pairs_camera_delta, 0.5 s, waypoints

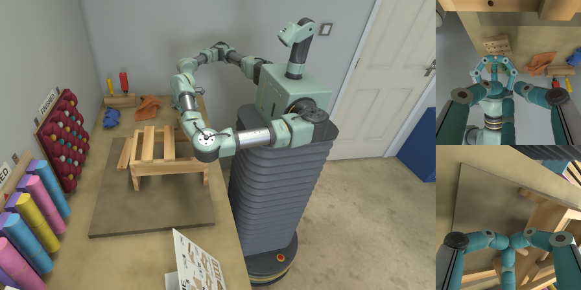R -154 -158 1313, 3 98 18, -2 18 -98, 3, tips 0 -8 132, 9 5 132, -9 5 132. L -169 -197 1181, -16 13 98, -81 55 -20, 18, tips 0 17 147, 15 -9 147, -15 -9 146. Base. Camera 900, 6 -78 -63

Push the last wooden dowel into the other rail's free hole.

R: position x=-24 y=-26 z=-71 rotation rx=-13.2 ry=-10.1 rz=-2.9 grip=-3 thumb thumb_x=+0 thumb_y=+0 thumb_z=+0 index index_x=-7 index_y=-1 index_z=-4 middle middle_x=+7 middle_y=-1 middle_z=-4 | L: position x=+0 y=+0 z=+0 grip=+1 thumb thumb_x=+0 thumb_y=+0 thumb_z=+0 index index_x=+0 index_y=+0 index_z=+0 middle middle_x=+0 middle_y=+0 middle_z=+0 | base forward=+0 left=+0 turn_left=+0.0
